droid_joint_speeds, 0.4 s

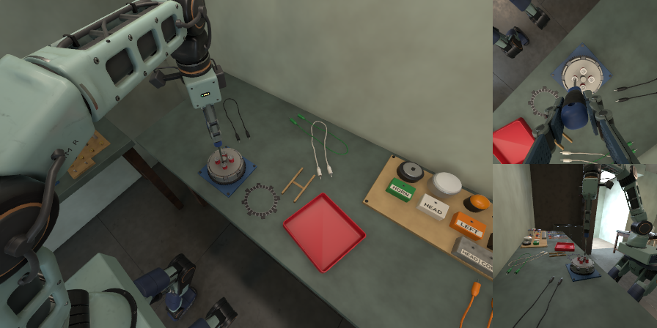R joints 24 26 50 81 -19 82 -127, 522 95 255, -1 1 -100, 47 89 1, 31. Torso joints 302. Base. Camera 316 -253 689, 35 41 -84, 66 -75 -9

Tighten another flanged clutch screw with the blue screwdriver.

[-0.01, 0.01, -0.01, 0.03, -0.01, -0.03, 0.00, 0.84, 0.000, 0.000, 0.000, 0.000]
